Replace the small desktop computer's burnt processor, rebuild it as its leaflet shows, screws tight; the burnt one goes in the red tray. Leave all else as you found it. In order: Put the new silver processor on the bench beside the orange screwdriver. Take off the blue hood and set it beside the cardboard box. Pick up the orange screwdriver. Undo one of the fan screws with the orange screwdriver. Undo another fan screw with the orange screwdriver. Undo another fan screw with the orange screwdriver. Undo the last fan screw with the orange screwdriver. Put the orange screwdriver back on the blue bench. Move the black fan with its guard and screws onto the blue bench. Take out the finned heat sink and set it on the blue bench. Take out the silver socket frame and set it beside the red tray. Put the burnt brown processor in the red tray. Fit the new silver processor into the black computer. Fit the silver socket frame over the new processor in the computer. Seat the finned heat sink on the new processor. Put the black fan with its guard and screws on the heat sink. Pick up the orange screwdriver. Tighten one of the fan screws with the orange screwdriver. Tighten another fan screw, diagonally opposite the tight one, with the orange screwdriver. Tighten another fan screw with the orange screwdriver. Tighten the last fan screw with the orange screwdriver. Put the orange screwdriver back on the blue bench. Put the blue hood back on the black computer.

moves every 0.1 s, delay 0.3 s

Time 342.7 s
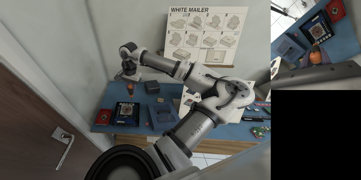C545 R493600345500600500414500551031e566551293 E484545

R500502501500560500500e501503501
R500502501500561500500e499498500
R500502501500561500500e499502502
R500502500500561500500e500498499
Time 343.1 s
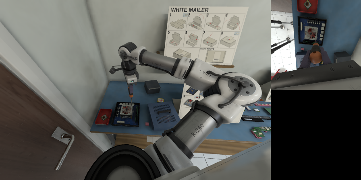C545 R493600345500600500483500599031e565547292 E484545

R500502500500560500500e501503501
R500502500500560500500e501503501
R501502500500561500500e501504501
R501502500500561500500e501500499
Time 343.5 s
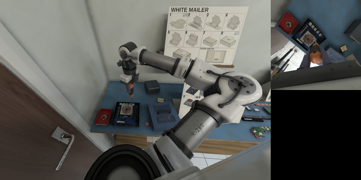C545 R493600346500600500565500576031e565547292 E484545

R501502500500561500500e501502500
R501502500500560500500e501500499
R501502500500560500500e501502500
R500502499500561500500e500499499
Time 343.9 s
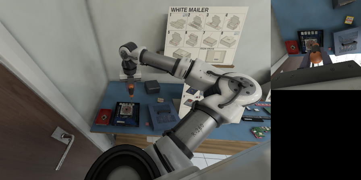C545 R494600346500600500600500500031e565548292 E484545

R500502499500561500500e501502500
R500502499500561500500e500497498
R500502499500561500500e499492496
R500502499500557500500
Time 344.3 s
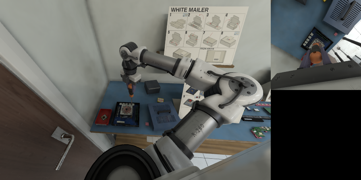C545 R494600346500600500565500424031e565547291 E484545

R500502499500536500500
R500502500500514500500
hold
hold
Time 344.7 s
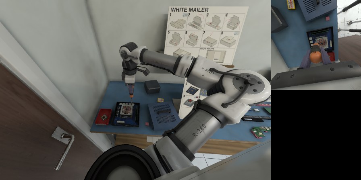C545 R494600345500600500490500401031e564544290 E484545

R499498500
R499495500500496500500
R500495500500476500500
R500497500500455500500e505521509
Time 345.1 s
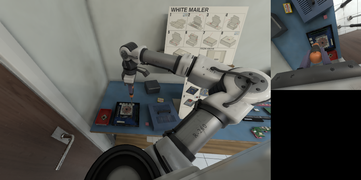C545 R494600345500600500485500401031e564542289 E484545

R500500501499443500500
R499500502499440500500
R499500501500440500500
R499499500500440500500
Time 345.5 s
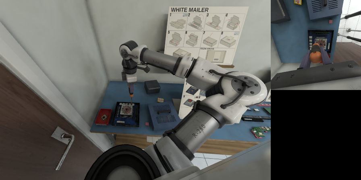C545 R494598345500600500527500404031e565546290 E484545

R500500500500440500500e500509504
R500500501500440500500e500504502
R499500500500441500500e499496499
R498500499499440500500
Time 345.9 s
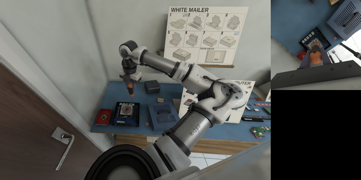C545 R494598346500600500591500459031e566555295 E484545

R499500499499440500500e499500501
R499500500500440500500e500500500
R500500500500440500500e500494497
R500500499500440500500e500500500
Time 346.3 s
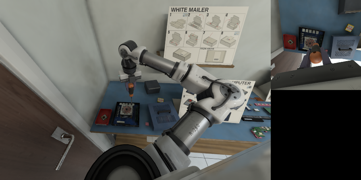C545 R493598346500600500590500543031e566556295 E484545

R500499499499440500500e500502501
R500500499499440500500e500500500
R500500499499440500500e500498499
R500500499500440500500e501498498
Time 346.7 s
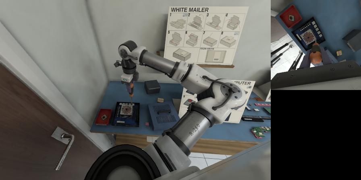C545 R493599346500600500526500597031e566556295 E484545

R500500499500440500500e501500499
R501500499499440500500e501498498
R501499499499440500500
R501500500499444500500e500499499
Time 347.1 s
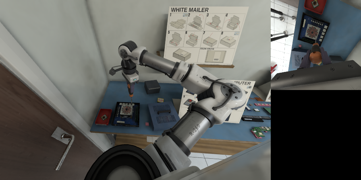C545 R493599345500600500443500582031e566556295 E484545

R500504500500464500500
R500506500500490500500
R500505500500522500500
R500502500500546500500
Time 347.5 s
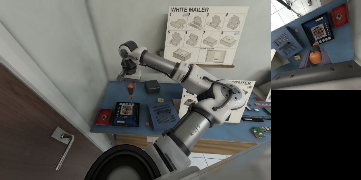C545 R493598345500600499401500515031e566556295 E484545

R499502500500558500500e498485495
R499502500500560499500
R499502501500561499500
R500502501500561500500e498493498
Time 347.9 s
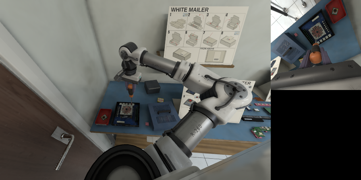C545 R493600345499600500414499551031e566553293 E484545

R500502501500561500500e499498500
R500502501500561500500e500503502
R500502500500561500500e500504502
R500502500500561500500e501504501
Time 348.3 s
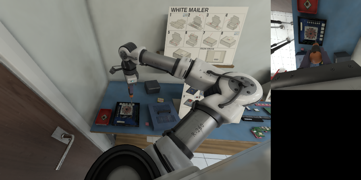C545 R493600345500600500483500599031e565547292 E484545

R501502500500561500500e500501501
R501502500500561500500e500500500
R501502500500561500500e500500500
R501502500500561500500e500500500
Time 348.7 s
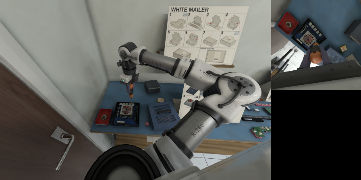C545 R493600346500600500564500577031e565548292 E484545

R501502500500560500500e500500500
R501502500500560500500e500500500
R500502500500561500500e501501500
R500502499500561500500e501501500
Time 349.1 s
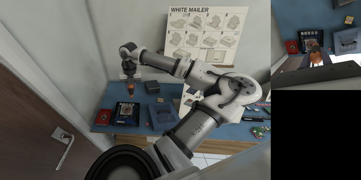C545 R494600346500600500600500500031e565547292 E484545

R500502499500561500500e501498498
R500502499500561501500e502502499
R500502499500561501500e501502499
R500502499500557500500
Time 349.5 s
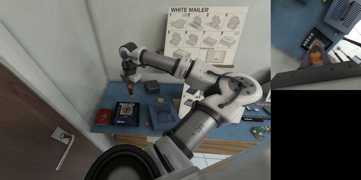C545 R494600346500600500566500424031e565547291 E484545

R500502500500537500500
R500502500500515500500
hold
hold
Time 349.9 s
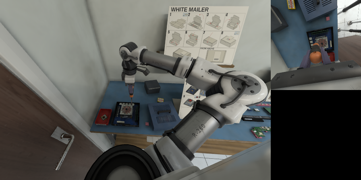C545 R494600345500600500490500401031e565545290 E484545

R499498500
R499495500500496500500
R500495500500476500500e503511505
R500497501500454500500e505522509
R500500501499443500500
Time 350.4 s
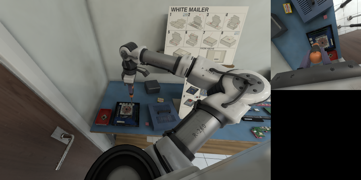C545 R494600345500600500484500401031e564544290 E484545

R500500501499441500500
R499500501500440500500
R499500501500440500500e500507504
R499500501500440500500
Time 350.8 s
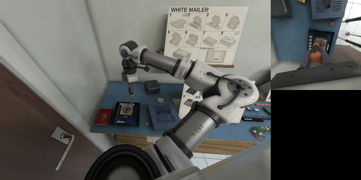C545 R494598345500600500538500407031e566551292 E484545

R499499500500440500500e499500501
R499500500499440500500e500500500
R499500499499440500500e499495499
R499500499500440500500e500500500
